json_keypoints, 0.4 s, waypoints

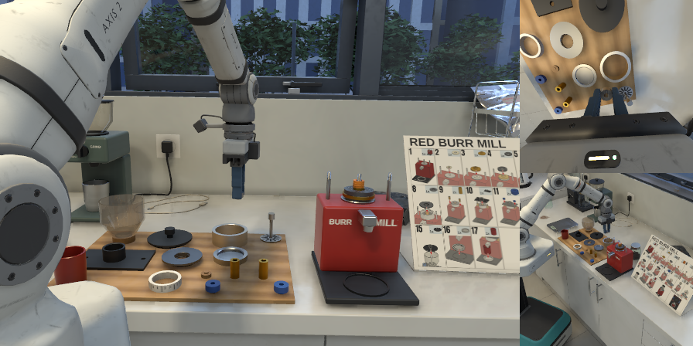R 433 457 939, 0 1 -100, 52 86 1, 20. Base. Camera 154 -308 1158, 39 90 -21, 92 -39 2
{"arm": {"points": [432.6, 456.1, 1059.5, 422.4, 439.9, 939.3, 443.2, 474.5, 939.7]}, "base": [0.0, 0.0, 0.000]}

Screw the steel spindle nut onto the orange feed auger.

{"arm": {"points": [531.6, 366.1, 1136.5, 529.0, 350.4, 1016.5, 535.0, 381.9, 1016.5]}, "base": [0.0, 0.0, 0.001]}
